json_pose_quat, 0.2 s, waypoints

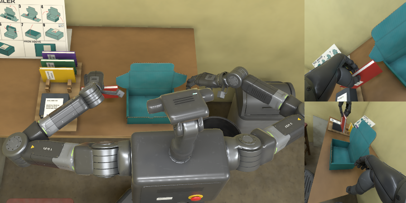R 407 -162 954, -8 18 -98, 57 82 10, 72, tips 15 3 125, 21 90 126, 4 90 126, -13 91 122, -27 91 109. L 415 255 1026, 19 0 -98, -98 3 -19, 8, tips 16 -32 124, 22 -56 126, 4 -56 126, -13 -55 122, -28 -53 109. Base. Camera -437 169 2420, 48 -8 -87, -7 -100 5
{"right": {"position": [0.407, -0.162, 0.954], "rotation": [0.068, -0.293, -0.951, -0.075], "gripper": 0.072, "thumb": [0.015, 0.003, 0.125], "index": [0.021, 0.090, 0.126], "middle": [0.004, 0.090, 0.126], "ring": [-0.013, 0.091, 0.122], "little": [-0.027, 0.091, 0.109]}, "left": {"position": [0.415, 0.255, 1.026], "rotation": [0.069, -0.693, 0.714, -0.068], "gripper": 0.008, "thumb": [0.016, -0.032, 0.124], "index": [0.022, -0.056, 0.126], "middle": [0.004, -0.056, 0.126], "ring": [-0.013, -0.055, 0.122], "little": [-0.028, -0.053, 0.109]}, "base": [0.000, 0.000, 0.000]}

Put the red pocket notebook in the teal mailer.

{"right": {"position": [0.408, -0.162, 0.953], "rotation": [0.068, -0.293, -0.951, -0.076], "index": [0.021, 0.091, 0.126], "little": [-0.027, 0.092, 0.108]}, "left": {"position": [0.399, 0.135, 1.007], "rotation": [0.106, -0.686, 0.712, -0.109], "gripper": 0.000, "thumb": [0.016, -0.046, 0.120], "index": [0.021, -0.047, 0.123], "middle": [0.004, -0.053, 0.125], "ring": [-0.012, -0.053, 0.121], "little": [-0.028, -0.052, 0.109]}}
